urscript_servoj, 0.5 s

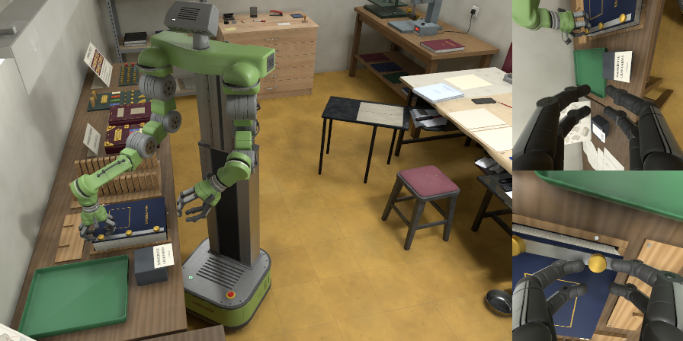R joints 1 -6 72 29 38 -119 75, 533 -214 47, -3 -4 -100, 82 -58 0, 33, tips 19 -24 131, 18 25 130, -18 23 130, -18 -23 130. L joints 26 -36 81 84 102 -137 -1, 471 185 278, 46 -59 -67, -41 52 -75, 20, tips 18 18 147, 18 -18 146, -18 -18 146, -18 18 147. Torso joints 757. Base. Camera 1285 895 1208, -72 -38 -58, -46 89 -1
servoj([0.0155, -0.0980, 1.2490, 0.5070, 0.6654, -2.0789, 1.3009]) # right
rq_move(189) # right
set_thumb([0.019, -0.024, 0.131]) # right
set_index([0.018, 0.025, 0.130]) # right
set_middle([-0.018, 0.023, 0.130]) # right
set_ring([-0.018, -0.023, 0.130]) # right
servoj([0.4571, -0.6295, 1.4199, 1.4616, 1.7794, -2.3963, -0.0145]) # left
rq_move(214) # left
set_thumb([0.018, 0.018, 0.147]) # left
set_index([0.018, -0.018, 0.146]) # left
set_middle([-0.018, -0.018, 0.146]) # left
set_ring([-0.018, 0.018, 0.147]) # left
set_torso([0.757])
set_base([0.000, 0.000, 0.0000])

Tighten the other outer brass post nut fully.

servoj([0.0148, -0.0724, 1.1798, 0.5744, 0.6526, -2.0804, 0.7982]) # right
rq_move(191) # right
set_index([0.018, 0.024, 0.130]) # right
set_middle([-0.018, 0.022, 0.130]) # right
set_ring([-0.018, -0.022, 0.130]) # right
rq_move(215) # left
set_index([0.018, -0.018, 0.147]) # left
set_middle([-0.018, -0.018, 0.147]) # left
set_base([0.000, 0.000, -0.0001])
